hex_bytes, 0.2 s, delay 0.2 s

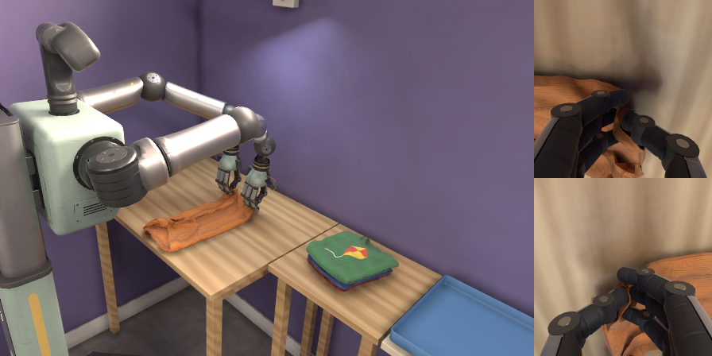R -2 734 1314, -11 99 0, -71 -8 -70, 0, tips 0 -4 142, 23 4 144, 0 13 147, -23 4 144. L -103 734 1421, -1 99 -11, 73 9 68, 1, tips 0 7 143, 23 -3 144, 0 -12 147, -23 -4 145. Base. Camera 788, 3 43 90, 100 -6 0

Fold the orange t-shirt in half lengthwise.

7F18837678177F87FDFFF8008008008008008008008008008008008007F67807637EC7F9801FFF800800800800800800800800800800800800800800800
